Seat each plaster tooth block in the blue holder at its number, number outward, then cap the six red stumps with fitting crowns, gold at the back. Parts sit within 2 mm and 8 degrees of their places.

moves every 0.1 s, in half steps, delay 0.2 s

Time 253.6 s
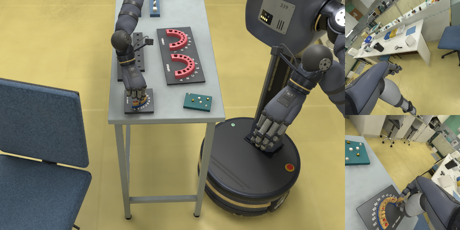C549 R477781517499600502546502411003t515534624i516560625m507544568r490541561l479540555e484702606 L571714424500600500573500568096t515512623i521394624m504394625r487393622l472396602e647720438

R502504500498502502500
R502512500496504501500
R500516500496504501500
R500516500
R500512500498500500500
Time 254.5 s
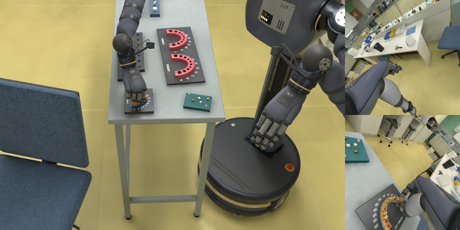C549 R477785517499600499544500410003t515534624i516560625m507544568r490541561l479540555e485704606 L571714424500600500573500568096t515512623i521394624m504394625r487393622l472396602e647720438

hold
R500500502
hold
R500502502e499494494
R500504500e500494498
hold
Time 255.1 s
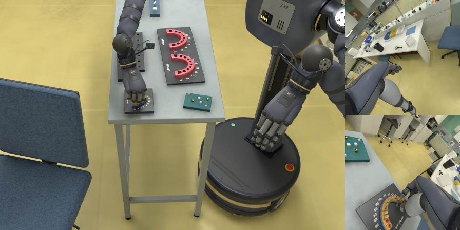C549 R477786517499600499544500410003t515534624i516560625m507544568r490541561l479540555e485705606 L571714424500600500573500568096t515512623i521394624m504394625r487393622l472396602e647720438

R500506500
hold
hold
hold
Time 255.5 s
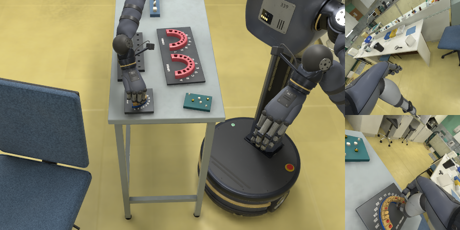C549 R477786517499600499544500410003t515534624i516560625m507544568r490541561l479540555e485704606 L571714424500600500573500568096t515512623i521394624m504394625r487393622l472396602e647720438

R500494500
R500488500
R500482500
R502480502
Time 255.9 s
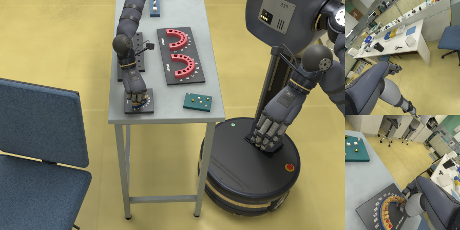C549 R477786517499600499544500410003t515534624i516560625m507544568r490541561l479540555e485704606 L571714424500600500573500568096t515512623i521394624m504394625r487393622l472396602e647720438

R500484502
R500488500
hold
hold
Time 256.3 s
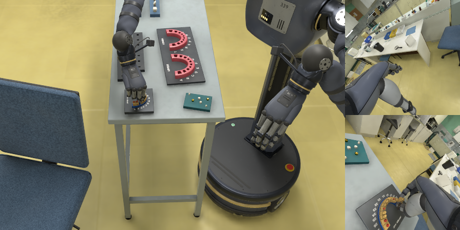C549 R477782517498600499544500410003t515534624i516560625m507544568r490541561l479540555e485702607 L571714424500600500573500568096t515512623i521394624m504394625r487393622l472396602e647720438

hold
R500504500497502506500
R502508500493502509500
R504508503492502511500
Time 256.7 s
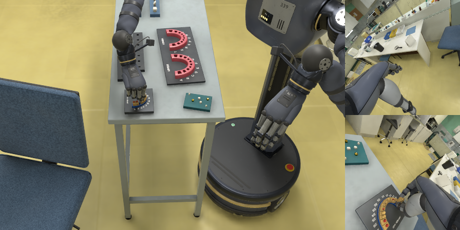C549 R477782517498600499544500410003t515534624i516560625m507544568r490541561l479540555e485702607 L571714424500600500573500568096t515512623i521394624m504394625r487393622l472396602e647720438

R502508502492502511500
R502510500495500507500
R502512500
R500510500
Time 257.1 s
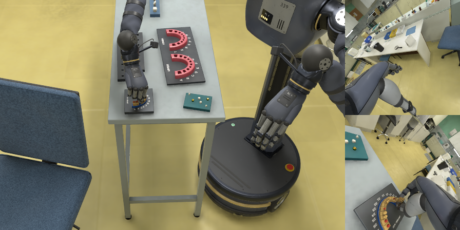C549 R477784517490599493543498410003t515534624i516560625m507544568r490541561l479540555e485702610 L571714424500600500573500568096t515512623i521394624m504394625r487393622l472396602e647720438

R500508500
hold
R500500500
hold
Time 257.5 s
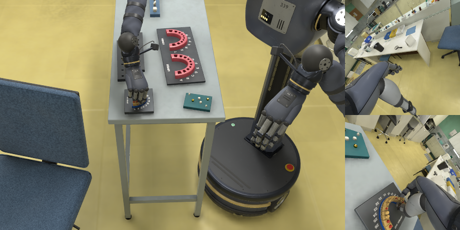C549 R477786517490599493543498410003t515534624i516560625m507544568r490541561l479540555e485703610 L571714424500600500573500568096t515512623i521394624m504394625r487393622l472396602e647720438

hold
R500502500
R500504500
R500504500
R500504500
hold
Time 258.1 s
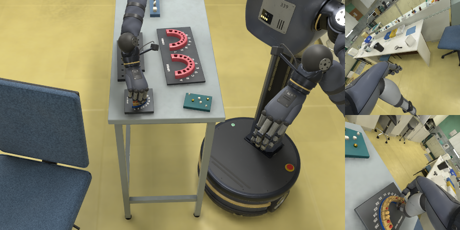C549 R477786517490599493543498410003t515534624i516560625m507544568r490541561l479540555e485704610 L571714424500600500573500568096t515512623i521394624m504394625r487393622l472396602e647720438

hold
hold
R500504500
R500508500
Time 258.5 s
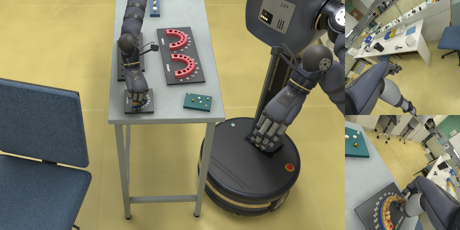C549 R477787517490599493543498410003t515534624i516560625m507544568r490541561l479540555e485704610 L571714424500600500573500568096t515512623i521394624m504394625r487393622l472396602e647720438

R500508500
R500504500
R500502500t501503500i500498500l500500501
hold
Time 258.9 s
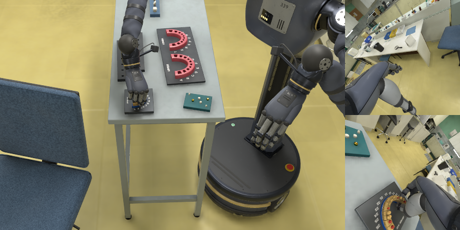C549 R477788517490599493543498410003t515534624i516560625m507544568r490541561l479540555e485705609 L571714424500600500573500568096t515512623i521394624m504394625r487393622l472396602e647720438

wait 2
Rt501502499
Rt500501500i500499500
Rt500499500i500501500
Rt500498500i500502500
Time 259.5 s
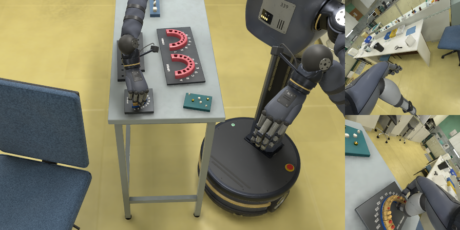C549 R477788517490599493543498410003t516534624i516560626m507544568r490541561l479540556e485705609 L571714424500600500573500568096t515512623i521394624m504394625r487393622l472396602e647720438

Rt500496500i500504500
Rt500495500i499505500
Rm500500502r500500502l500500501
Rt500498500l500499502
Rm500500502r500500502l500499503
